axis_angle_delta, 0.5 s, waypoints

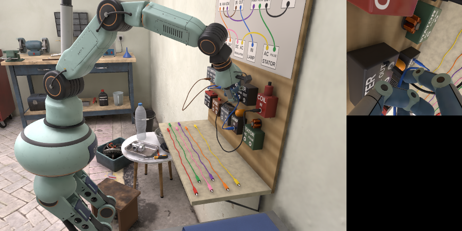R 642 -206 276, 48 26 -84, -88 9 -47, 15, tips 0 28 100, 4 3 142, -12 5 144. Base. Camera 329 -1035 547, 9 92 -37, 100 -9 1

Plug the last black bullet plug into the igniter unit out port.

position: 0.3 0.1 -0.1; rotation: 0.01 -0.91 -0.42 0.2; gripper: 1.3; thumb: 0.0 0.0 0.0; index: -1.4 -0.9 -1.1; middle: 1.6 -0.7 -1.0
base: 0.0 0.0 0.0
